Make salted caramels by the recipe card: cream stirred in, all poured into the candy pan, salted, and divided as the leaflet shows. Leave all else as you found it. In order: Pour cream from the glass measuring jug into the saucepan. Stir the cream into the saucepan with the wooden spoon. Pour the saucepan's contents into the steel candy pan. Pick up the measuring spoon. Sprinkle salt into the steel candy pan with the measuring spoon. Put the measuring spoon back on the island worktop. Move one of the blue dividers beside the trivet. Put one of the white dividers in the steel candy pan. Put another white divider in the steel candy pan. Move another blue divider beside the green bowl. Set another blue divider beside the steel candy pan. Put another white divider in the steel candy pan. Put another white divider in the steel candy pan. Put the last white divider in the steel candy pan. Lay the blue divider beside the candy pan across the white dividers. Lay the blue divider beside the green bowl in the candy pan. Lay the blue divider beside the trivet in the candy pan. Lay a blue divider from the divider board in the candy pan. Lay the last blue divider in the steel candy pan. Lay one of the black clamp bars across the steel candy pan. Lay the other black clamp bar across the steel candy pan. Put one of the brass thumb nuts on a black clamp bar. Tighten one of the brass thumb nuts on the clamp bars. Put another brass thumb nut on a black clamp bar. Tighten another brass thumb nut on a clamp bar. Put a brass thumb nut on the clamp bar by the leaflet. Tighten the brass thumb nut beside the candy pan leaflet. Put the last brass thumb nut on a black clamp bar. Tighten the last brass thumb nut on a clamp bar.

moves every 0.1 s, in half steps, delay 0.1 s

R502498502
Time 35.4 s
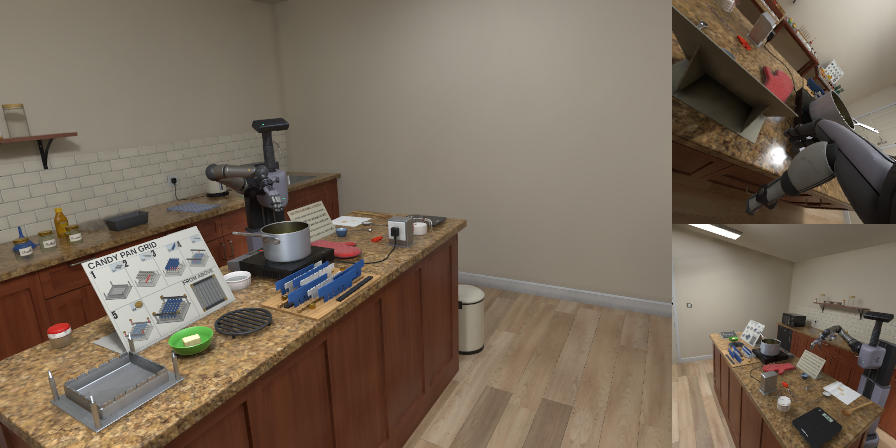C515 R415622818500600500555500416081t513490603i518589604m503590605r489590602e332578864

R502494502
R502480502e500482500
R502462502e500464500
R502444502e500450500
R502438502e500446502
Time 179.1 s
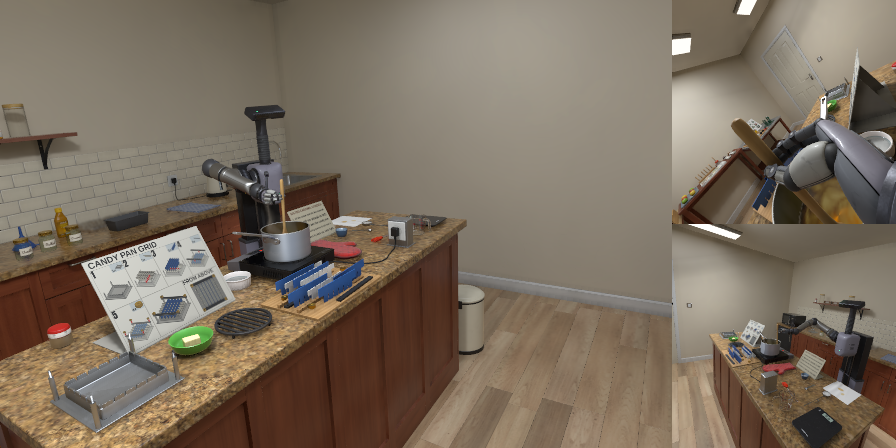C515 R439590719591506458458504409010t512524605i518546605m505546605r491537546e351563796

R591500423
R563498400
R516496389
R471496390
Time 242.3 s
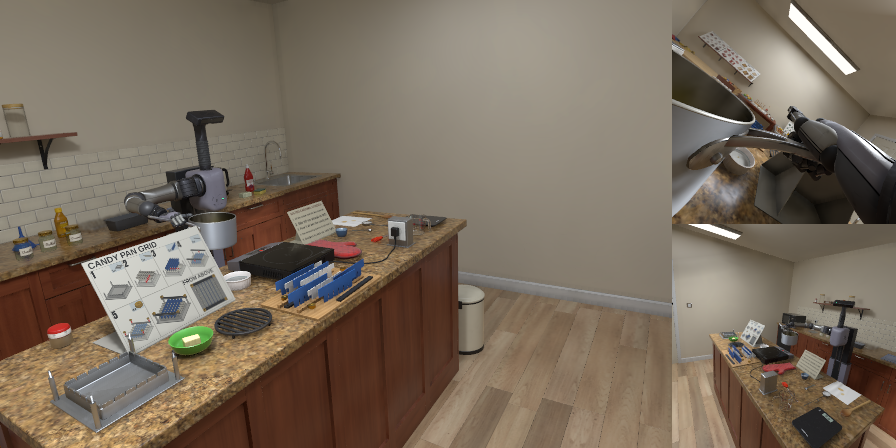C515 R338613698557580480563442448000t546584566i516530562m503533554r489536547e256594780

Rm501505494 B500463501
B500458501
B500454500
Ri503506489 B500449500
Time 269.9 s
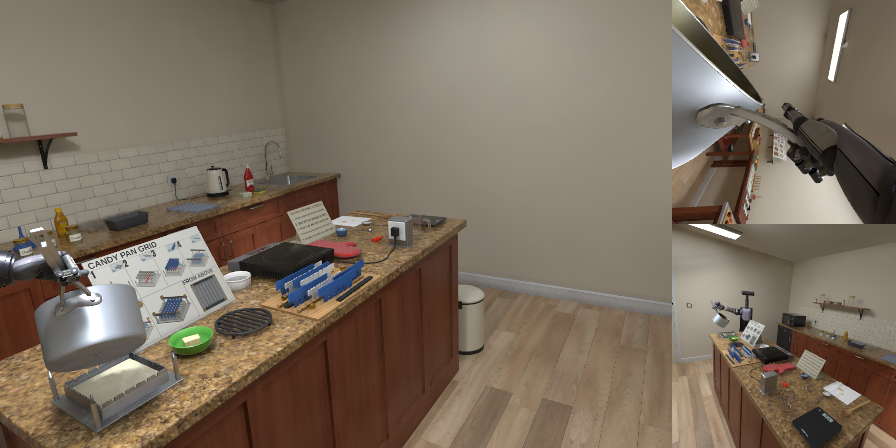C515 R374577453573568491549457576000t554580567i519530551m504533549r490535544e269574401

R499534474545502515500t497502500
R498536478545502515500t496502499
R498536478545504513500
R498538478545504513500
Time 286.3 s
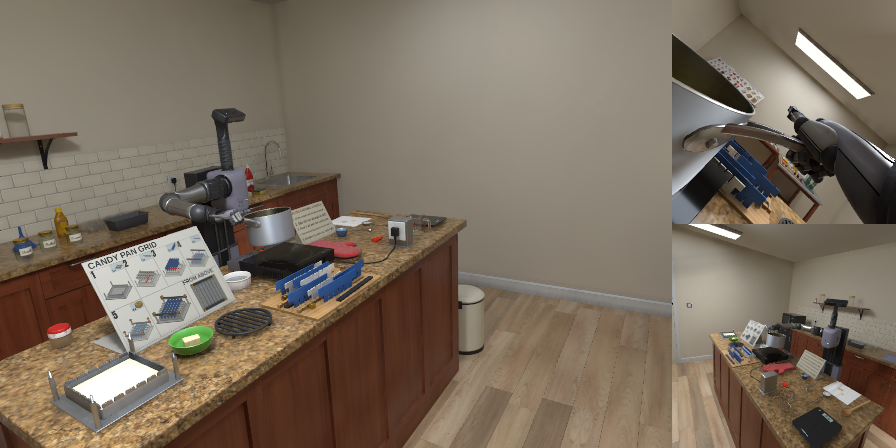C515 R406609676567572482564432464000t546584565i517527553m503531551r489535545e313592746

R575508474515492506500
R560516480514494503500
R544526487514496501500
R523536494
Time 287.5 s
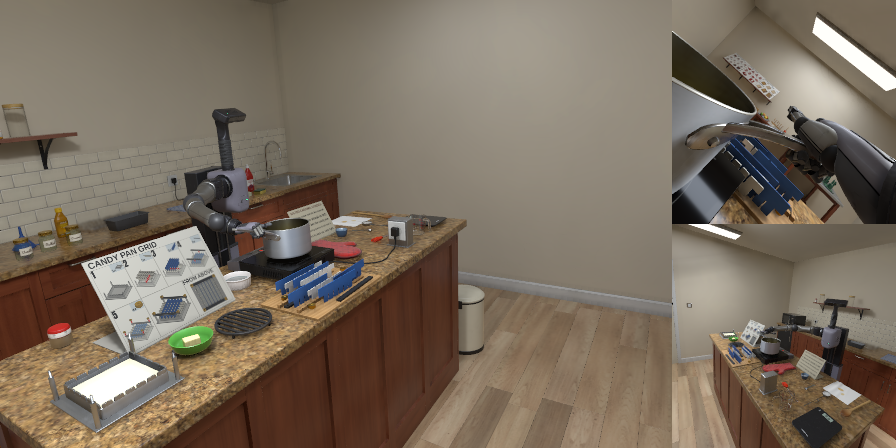C515 R424621668561578490571439465000t546584565i517528553m503531551r489535545e338594740

hold
R495488510
hold
hold
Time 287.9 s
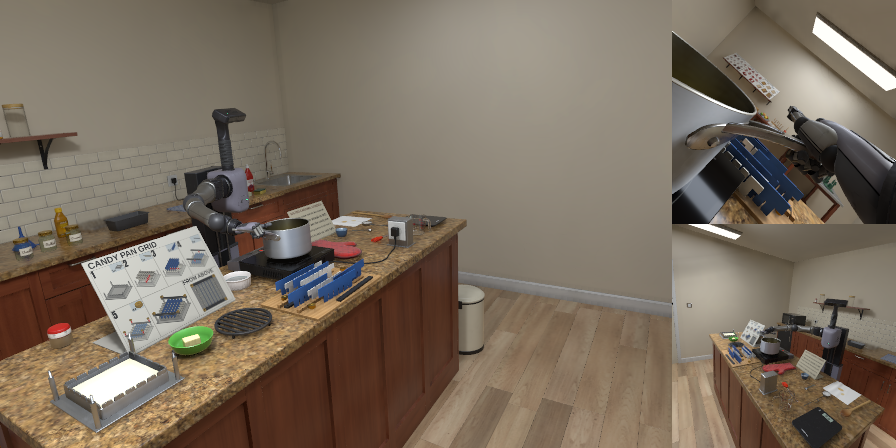C515 R424621668561578490571439465000t546584565i517528553m503531551r489535545e338594740

hold
hold
R495492508
R495496508
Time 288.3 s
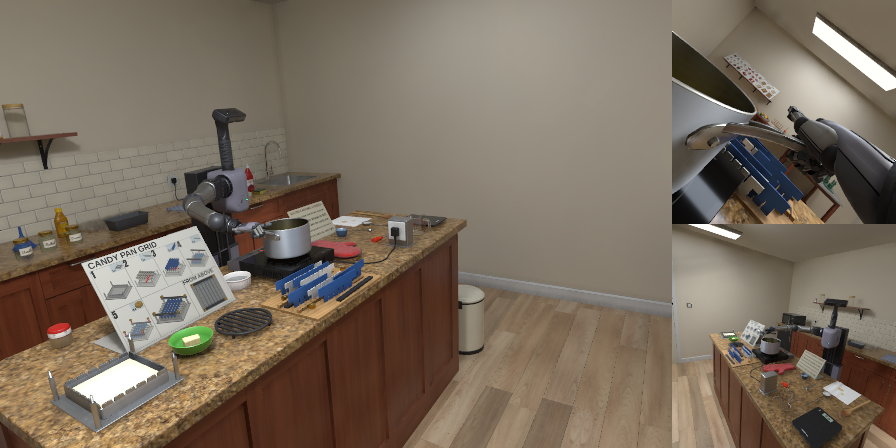C515 R424621668561578490571439465000t546584565i517528553m503531551r489535545e338594740

R495500508
R497500508
R497500508
R497500508510500497500
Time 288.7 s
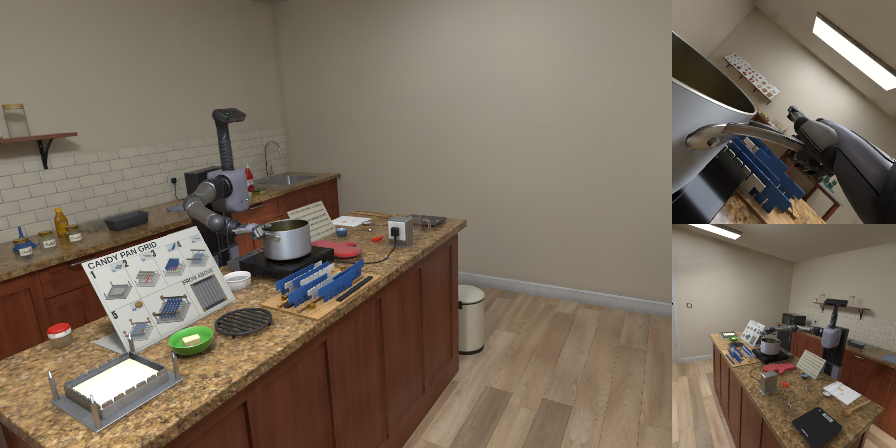C515 R424623668561578490571439465000t546584565i517528553m503531551r489535545e338594740

R495500508
R495500508
R495500508
R495500508
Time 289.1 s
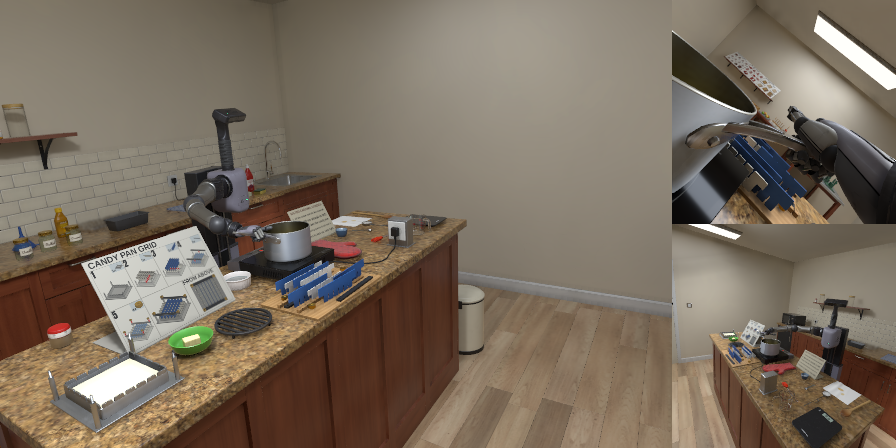C515 R424625668561579490572440465000t546584565i517528553m503531551r489535545e339595740

R495502508
R495504506
R497506506
R497490506511500495500
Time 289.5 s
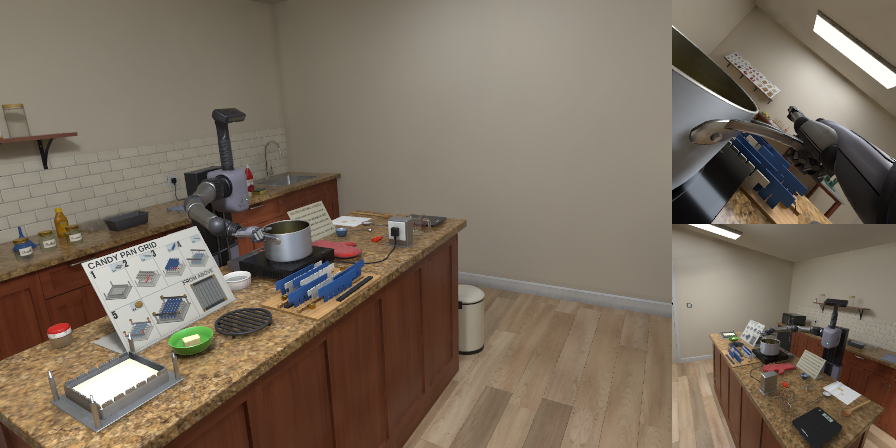C515 R423626668561579490572440465000t546584565i518529553m503532551r489535545e339595740

R501488506
hold
hold
hold
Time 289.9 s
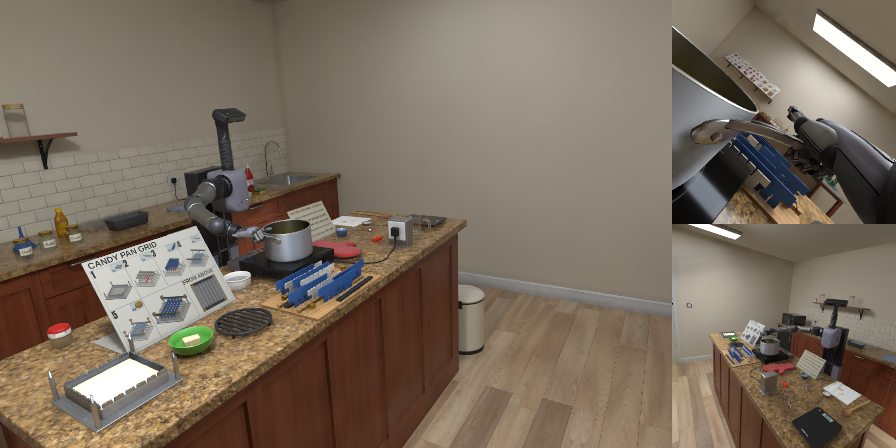C515 R423626668561579491572440464000t546584565i518529553m503532551r489535545e339595740

hold
R497496506496500500500i501504494m501504495
Rt502499500i500505506m501503508r501500510
R497496508t506497501i500516525m501514529r501508530
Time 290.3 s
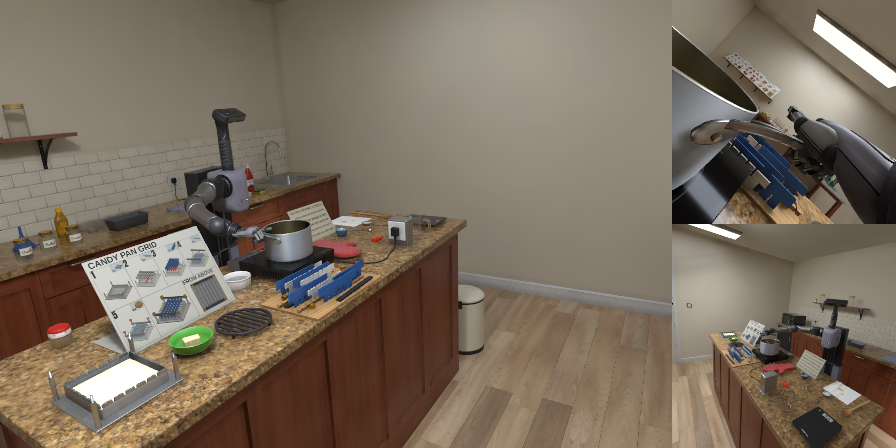C515 R424626668561579490572440465000t546584565i518529552m503532551r489535545e339595740

Rt507497501i501536534m501534540r500527541
Rt506497501i501536526
Ri501527511m500523513r499521514
R498506500502500500500i501511503m499511503r499510504
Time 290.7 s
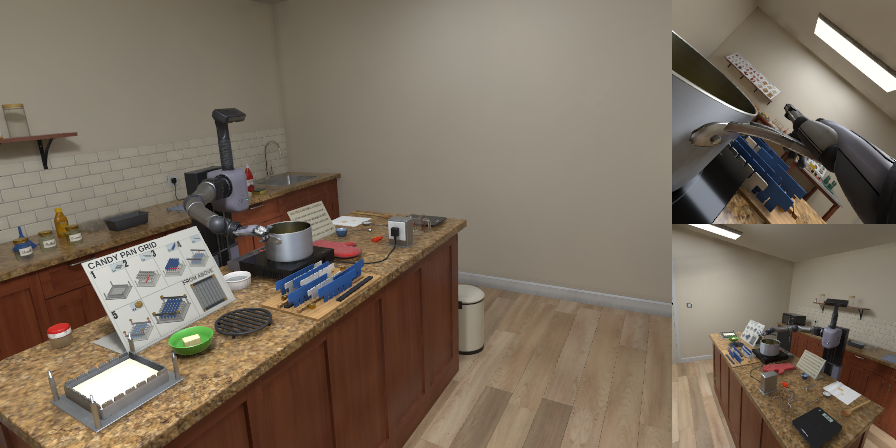C515 R423624669561578489572439466000t552581566i518558586m505558590r490554585e339595740

Ri500503501m500506501r499506502
Ri500499500m500504501
Ri500499500
hold
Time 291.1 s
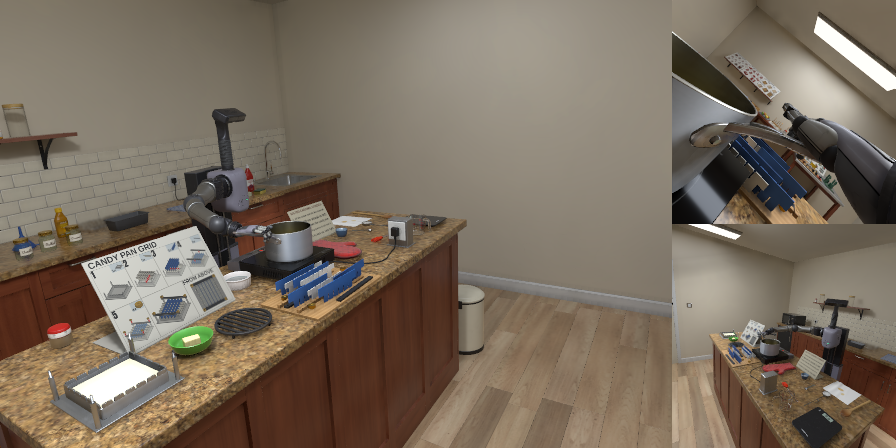C515 R423624669561579489572440466000t554580567i519568588m504570593r489565589e339595740

hold
hold
hold
R498506500500500502500
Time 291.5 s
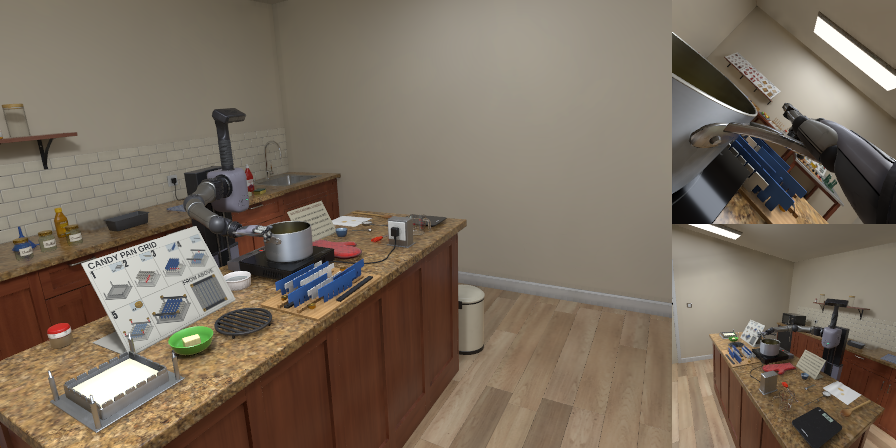C515 R423624669561579490572440465000t554580567i519568588m504570594r489565589e339595740

R496504500497504508500
R494502501494506515500
R492502501492508519500
R492498503490508521500
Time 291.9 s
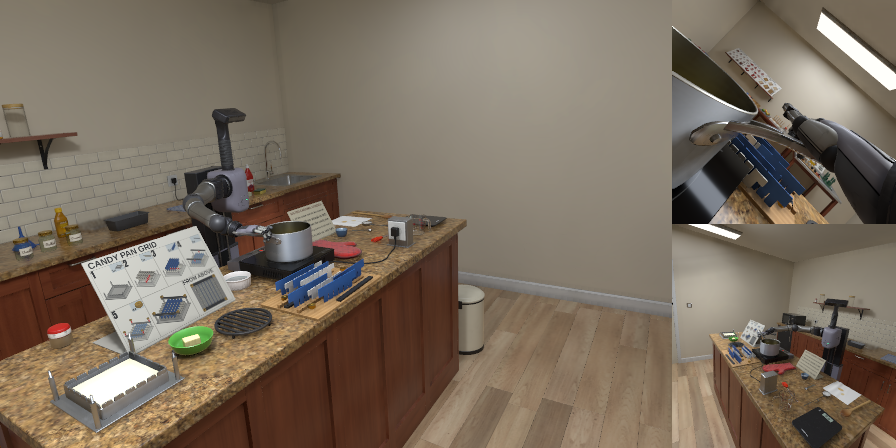C515 R423625669557581487574442465000t554580567i519568588m504570594r489565589e338594740

R494496503490510521500
R494494503490510523500
R494494503490510523500
R494494503490510523500
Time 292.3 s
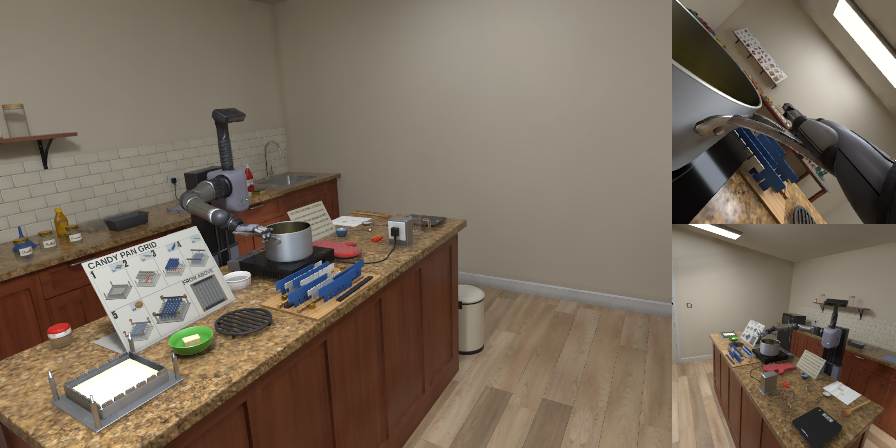C515 R421625668545587479579451464000t554580567i519568588m504570594r489565589e335590741

R494494503490510523500
R494494503490508523500
R494492503490508523500
R495488506492508521500
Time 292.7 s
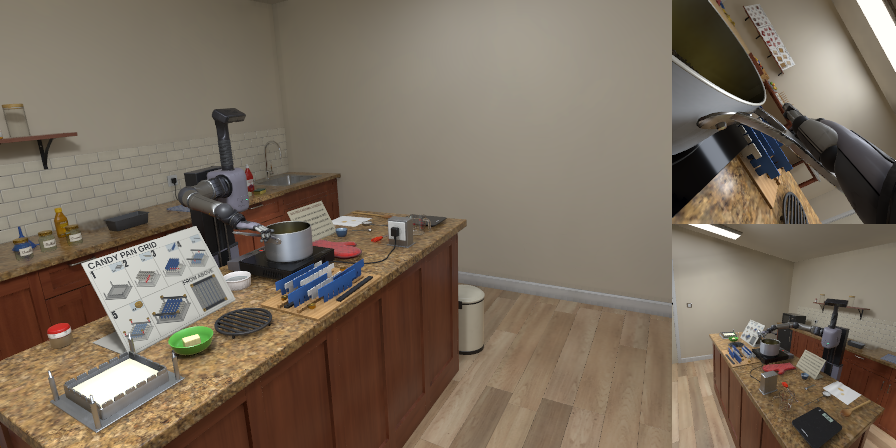C515 R419624668531591471583460462000t554580567i519568588m504570594r489565589e334585741

R495476508494508515500
R497464512
R499452514498502504500
R496442518
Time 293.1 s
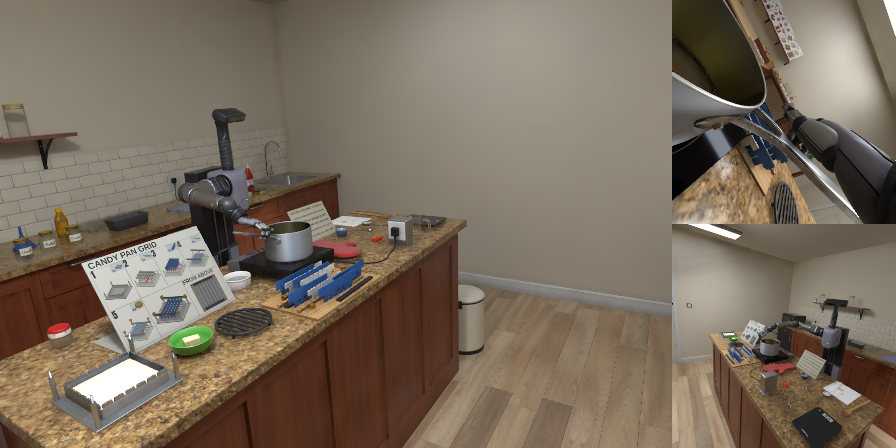C515 R418621669520592466585467460000t554580567i519568588m504570594r489565589e334581741

R491430523
R489430529
R490450523
R495474512
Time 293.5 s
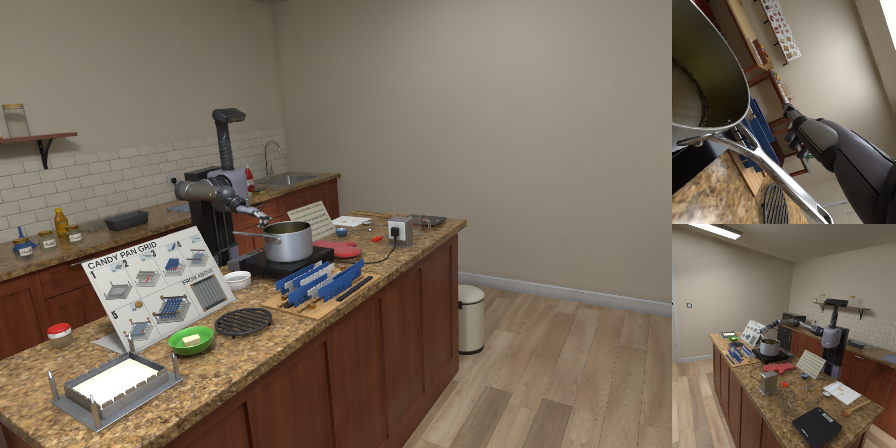C515 R417610672519592466585467460000t554580567i519568588m504570594r489565589e330579742

hold
hold
hold
hold
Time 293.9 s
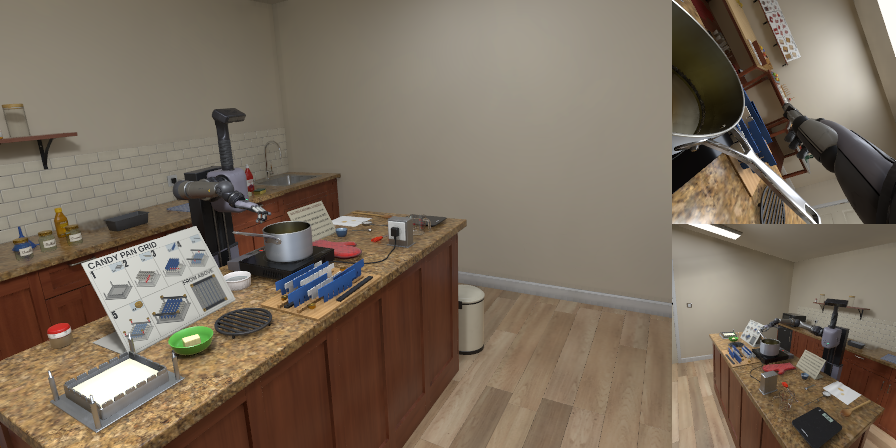C515 R416607673519592466585467460000t554580567i519568588m504570594r489565589e329579742

R500498504
R502500502
R502502500
hold
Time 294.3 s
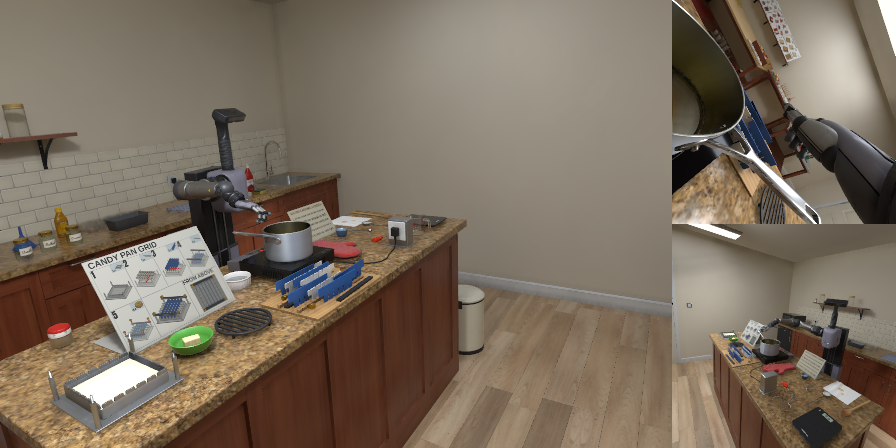C515 R416607673519592466585467460000t554580567i519568588m504570594r489565589e329579742

R502500500
hold
hold
hold
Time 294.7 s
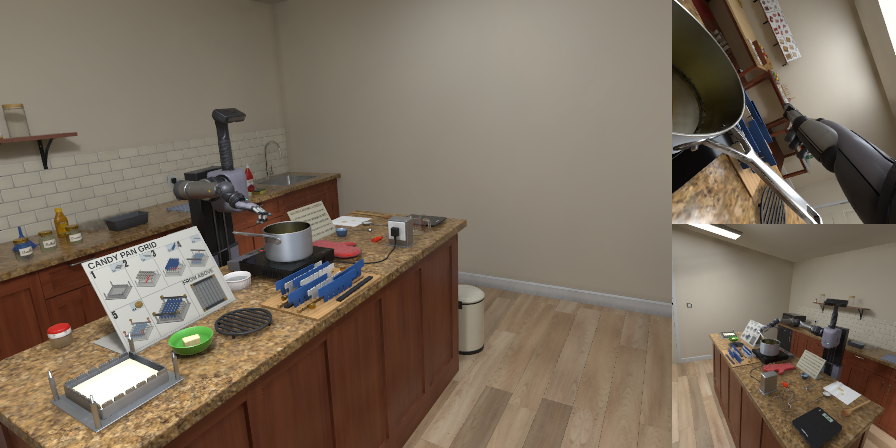C515 R417608673519592466585467460000t554580567i519568588m504570594r489565589e330578742

Rt501500501
Rt508491506i500503506m500501501r500499499
Rt509468521i500510514m500505505r500492496
Rt494442533i501520514m501511509r501477488
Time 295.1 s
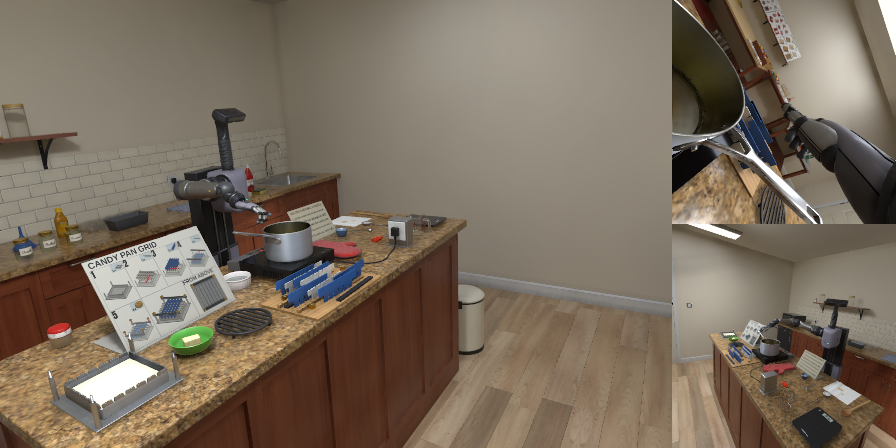C515 R417608673519592466585467460000t556578569i519569590m504571594r489565589e330578742

Rt462426530m501516509r502473475
Rt456441517m501511505r504479474
Rt463467504m500507503r502491482
Rt480484497m500503501
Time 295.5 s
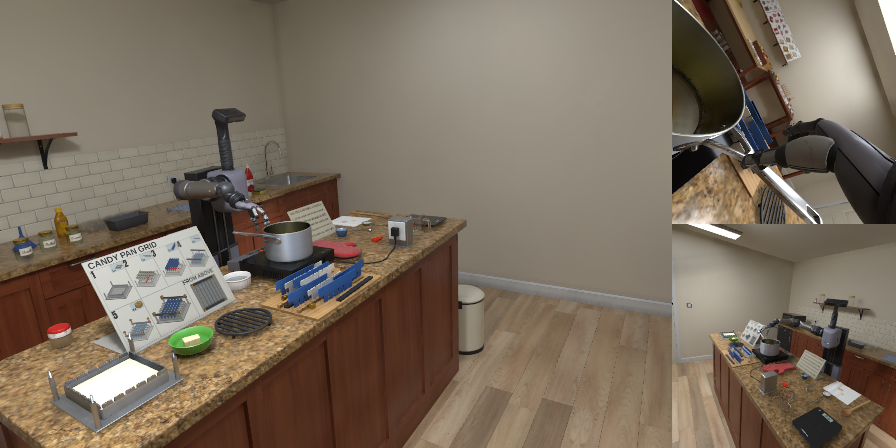C515 R417608673519592466585467460069t532506606i520589604m505587604r491537565e330578742

Rt492492498r500499495
Rt497495498r500499497
hold
R500486504500502500500t499510501i500490501m500494500
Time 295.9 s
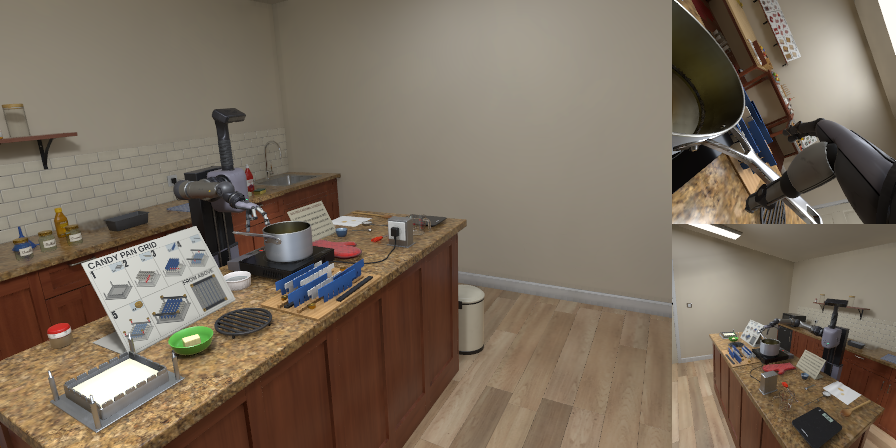C515 R417608673519592466585467460081t513490603i520589604m505590605r492534556e330578742

R497448506504504500500t499517501i500484501m500488500
R493416507510510503500t500516501i500485501m500488500
R483414512521524506500t500513500i500487500m500488500e520468504
R472438513531540507500t500514500i500488500m500488500e519468506
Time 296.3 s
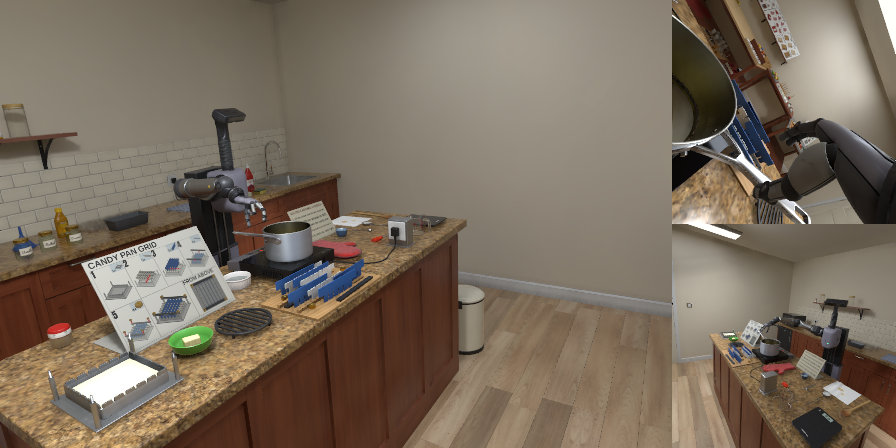C515 R416600673518593468585469457060t513504604i520574605m505579605r492534556e331576743

R465470510535550508500t500513500i500488500m500488500
R463494508531554507500t500511500i500490500m500488500
R459514504527558507500t500503500i500495500m500489500
R459524504524560505500t500502500i500497500m500495500
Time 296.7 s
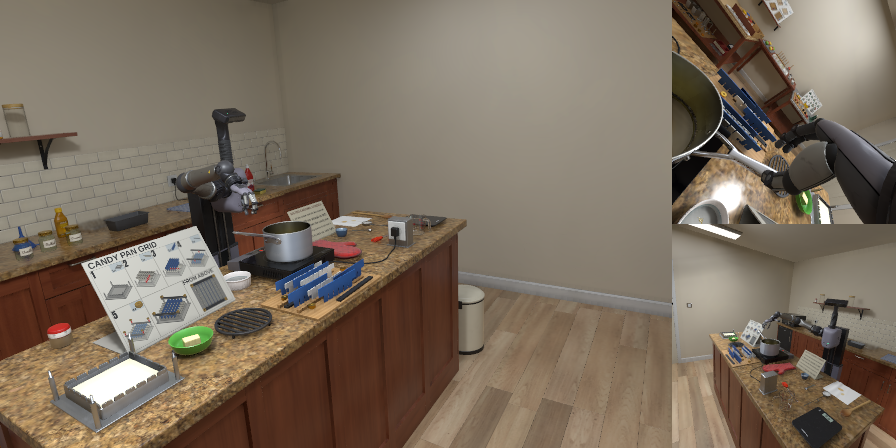C515 R410593675507598484570483431031t513519604i520560605m505564605r492534556e334571744

R458528502518560504500t500499500i500499500m500499500
R458530500514562501500t501509498i499494499m500497499r500500499
R458530498510562501500t500501500i500499500m500499500r500501500
R462526498508558499500t500508498i499496499m500495499r500500499
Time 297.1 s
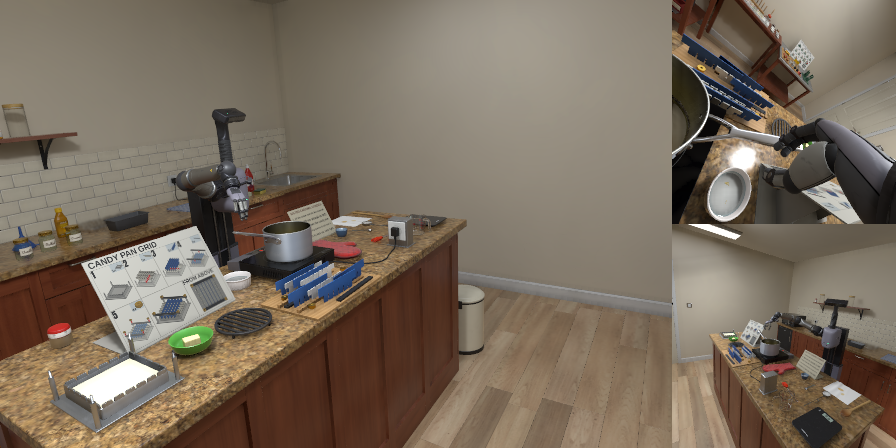C515 R402598675501600495539495408023t513521604i520556605m505559605r492534555e334569744

R476516501504538500500t499498501i500502501m500499501r500500501
R490506503i500502500
Rm500501500
hold
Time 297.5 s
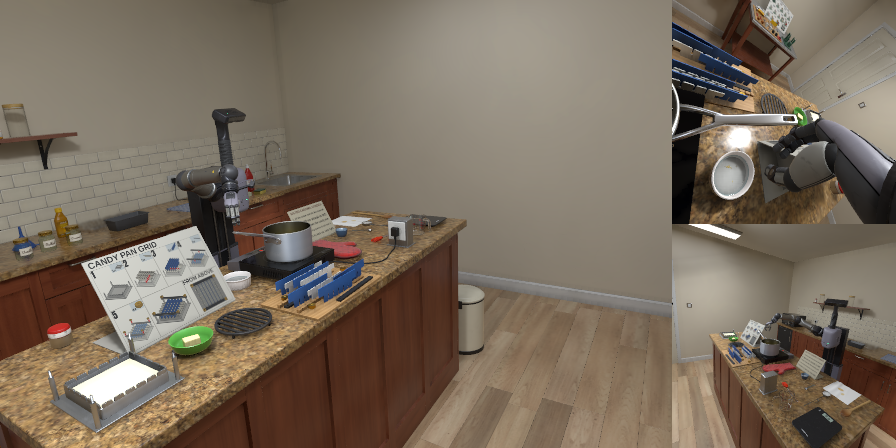C515 R397602675500600498514498401020t512524604i519555605m505556606r492534556e334569744

hold
B500501500
B501506498
B501515495
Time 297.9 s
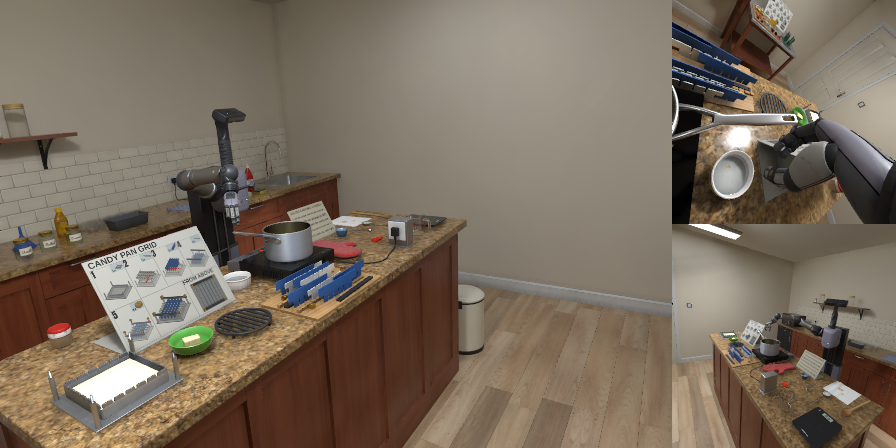C515 R397602675500600498514498401021t512522605i520556605m505556605r492534556e334569745

B502525493
B503535491
B504543488
B504550486
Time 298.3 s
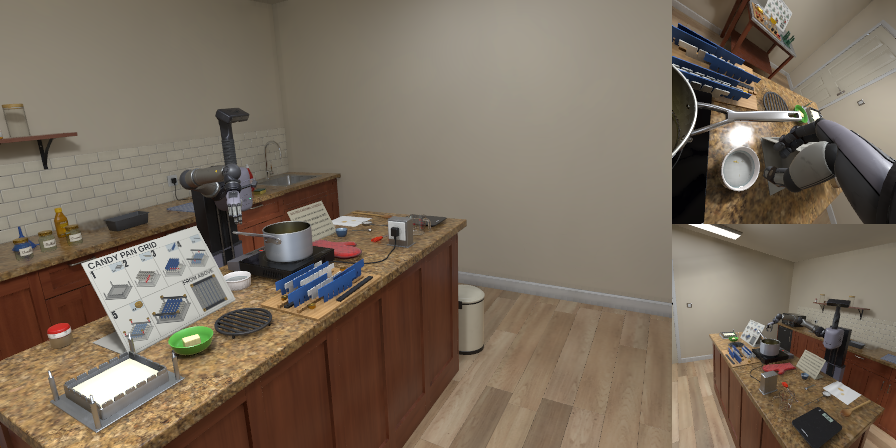C515 R399602682500600498512498401021t512522605i520556605m505556605r492534556e337569753

B505556484
B506561483
B507565482
B507568481
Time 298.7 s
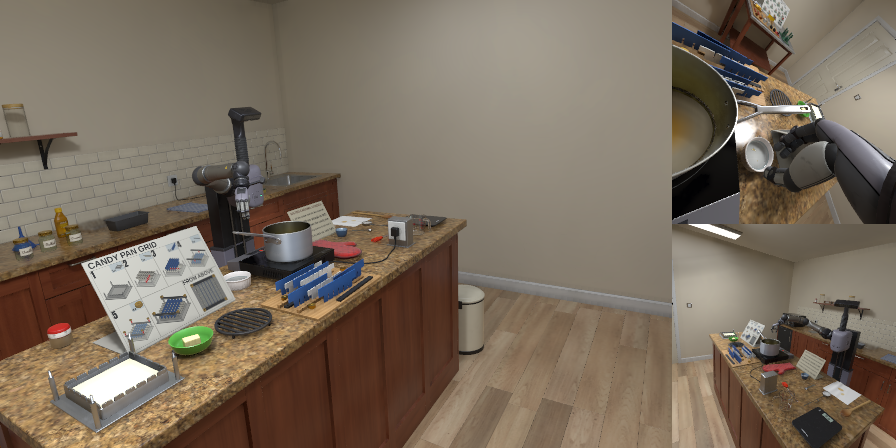C515 R404602700500600498507498400021t512522605i520556605m505556605r492534556e345569774

B506569480
B506568481
B506566481
R500500500 B506563482
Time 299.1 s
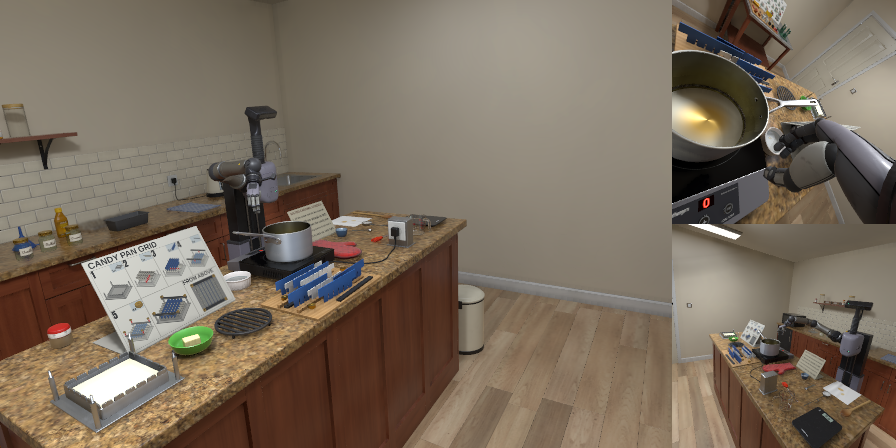C515 R411602722499600498501498400021t512522605i520556605m505556605r492534556e356569799

B506559483
B505554485
B504547487
B504539489
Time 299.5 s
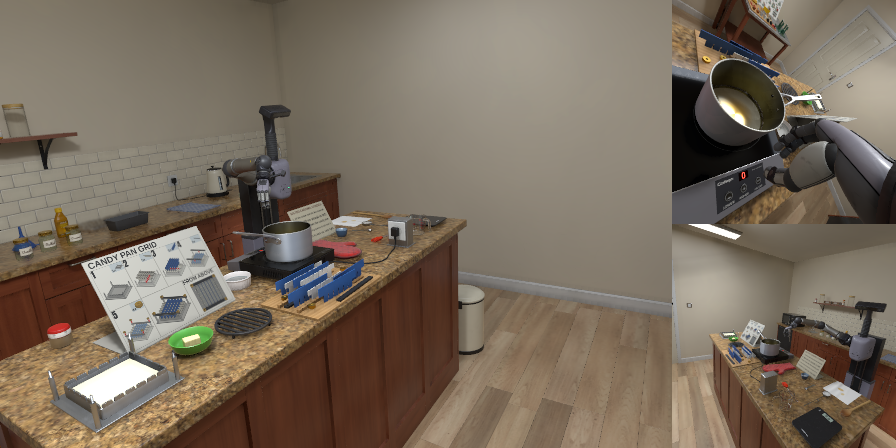C515 R418602741499600498496498400021t512522605i520556605m505556605r492534556e368569820

B503531491
B502522494
B501512497
B500505498
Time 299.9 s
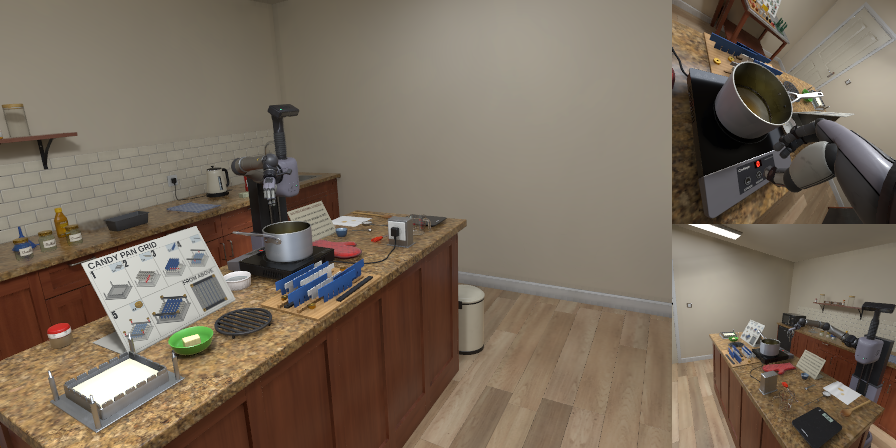C515 R423602751499600498494498400021t512522605i520556605m505556605r492534556e374569832

B499507498
B498516495
B497526492
B495535490
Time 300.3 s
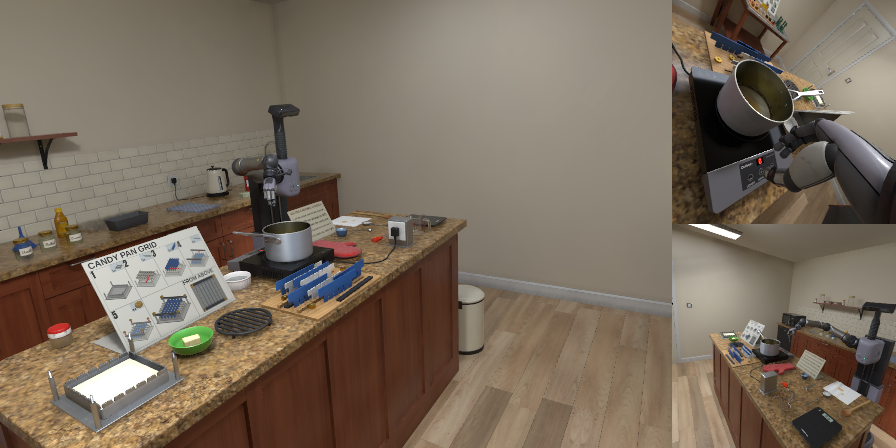C515 R422603753500600499493499400021t512522605i520556605m505556605r492534556e376569835

B494544488
B494551486
B494556484
B493561482
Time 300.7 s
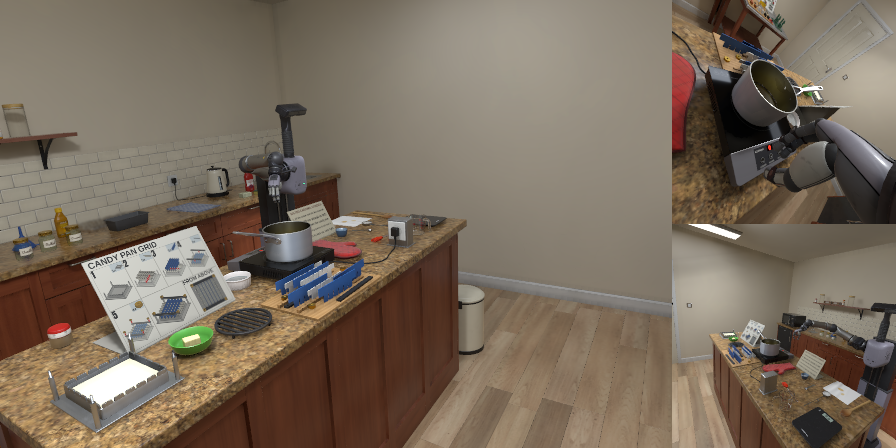C515 R426602769499600498489498401021t512522605i520556605m505556605r492534556e382569852

B492565481
B492567480
B492568480
B492569480
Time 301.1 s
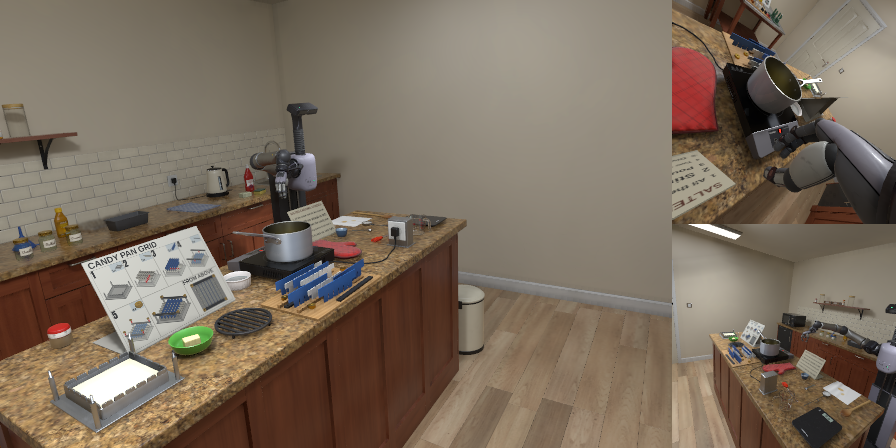C515 R432602792499600498483498401021t512522605i520556605m505556605r492534556e392569877

B492567481
B493564482
B493559483
B494554484
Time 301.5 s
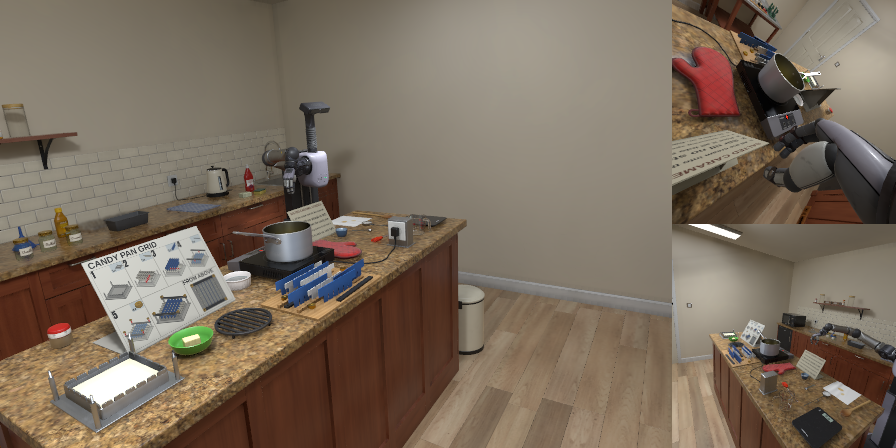C515 R439602816499600498478498403021t512522605i520556605m505556605r492534556e404569903

B494547486
B495540488
B496532491
B497523494
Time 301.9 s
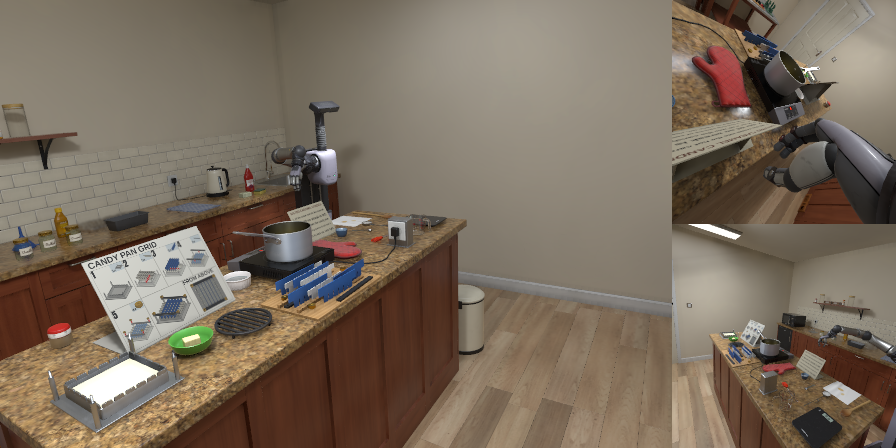C515 R445602832499600498474498404021t512522605i520556605m505556605r492534556e414569921

B498513496
B500506498
B504508497
B509517495
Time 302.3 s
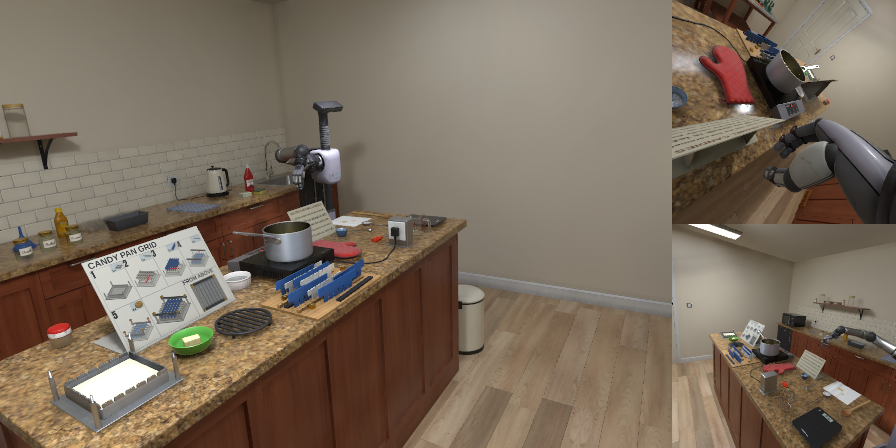C515 R447602838499600498472498404021t512522605i520556605m505556605r492534556e418569927

B514529491
B519540488
B523548486
B526554484
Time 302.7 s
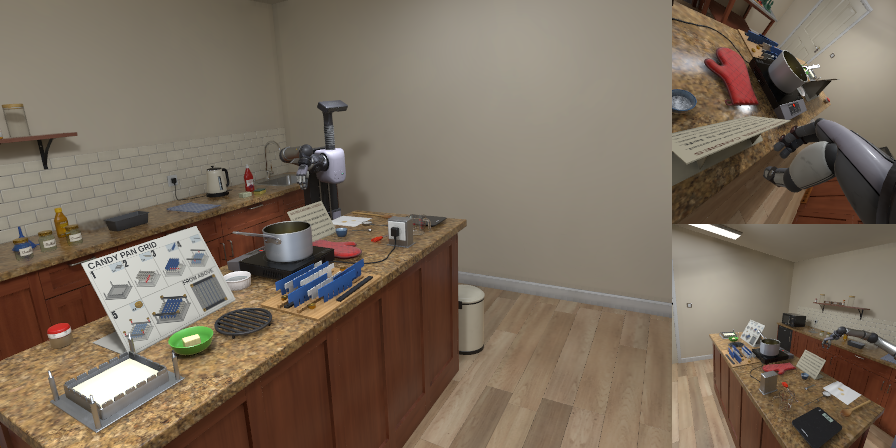C515 R455602841499600498470498405021t512522605i520556605m505556605r492534556e428569931

B527557482
B528557482
B527555483
B525552484
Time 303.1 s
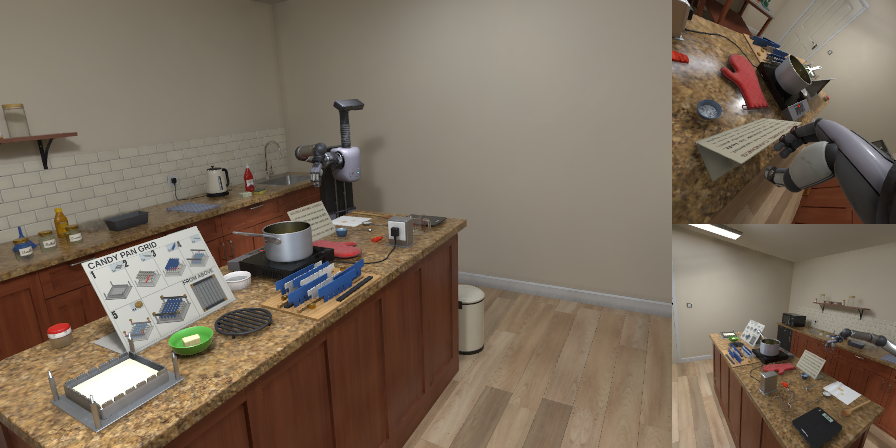C515 R472602848499600499465498406021t512522605i520556605m505556605r492534556e449569939

B522546486
B518538488
B513528491
B508517495
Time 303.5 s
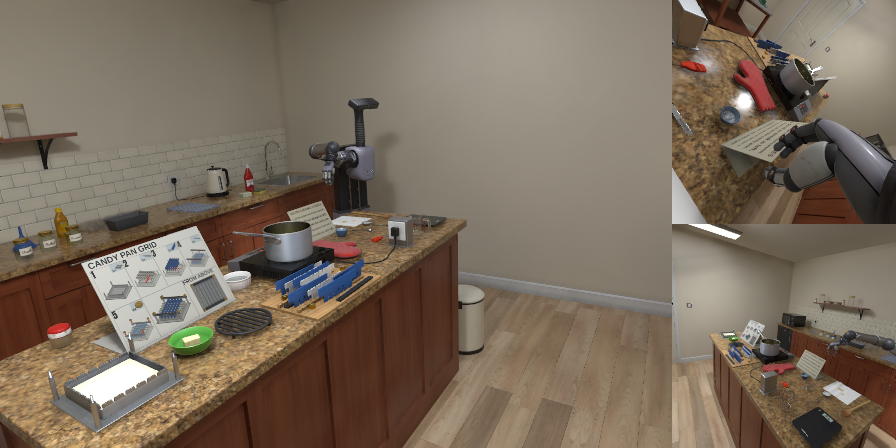C515 R487602853498600499461498408021t512522605i520556605m505556605r492534556e467569945

B504506498
B508504497
B519508494
B531515491
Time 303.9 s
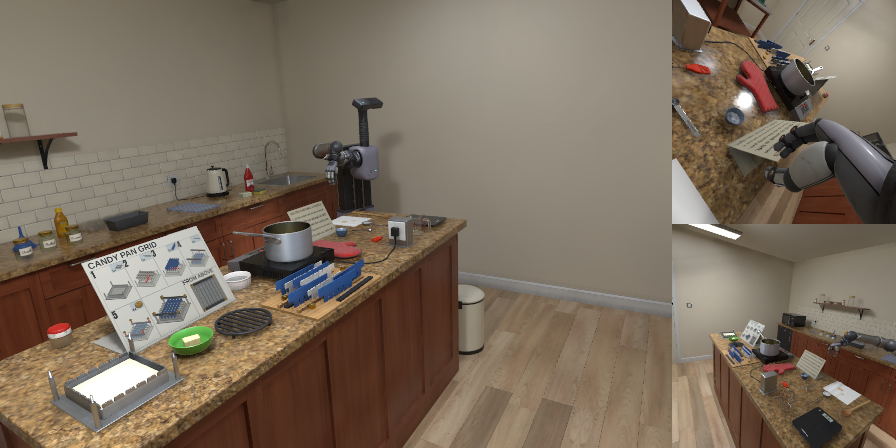C515 R489602854499600499460498408021t512522605i520556605m505556605r492534556e472569946

B541520488
B550523485
B555525483
B557526483
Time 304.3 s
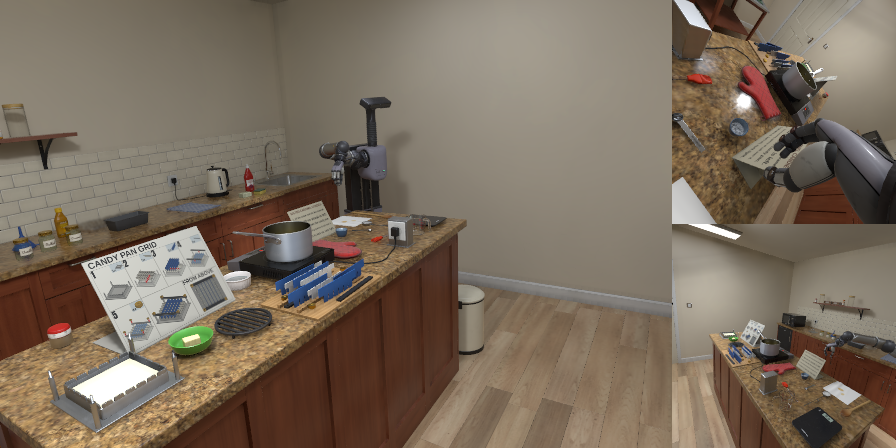C515 R499602845498600498457498410021t512522605i520556605m505556605r492534556e485569938

B556526483
B553524484
B546522486
B538518489
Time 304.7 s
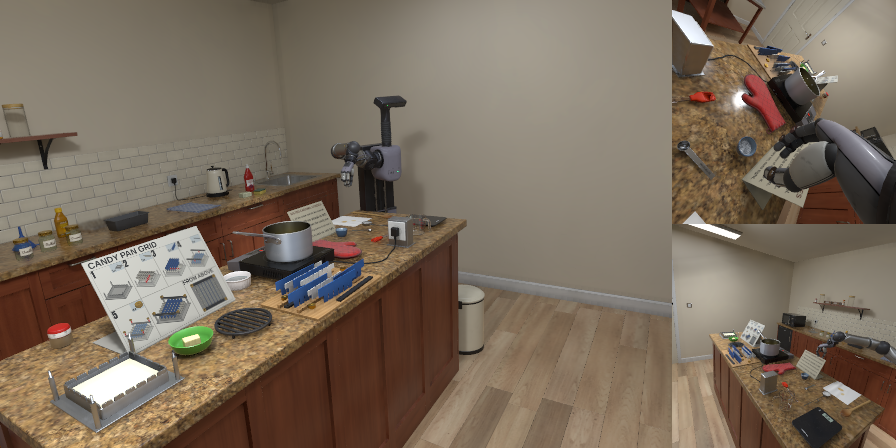C515 R511602832498600499452498412021t512522605i520556605m505556605r492534556e502569926

B527513492
B515507495
hold
hold
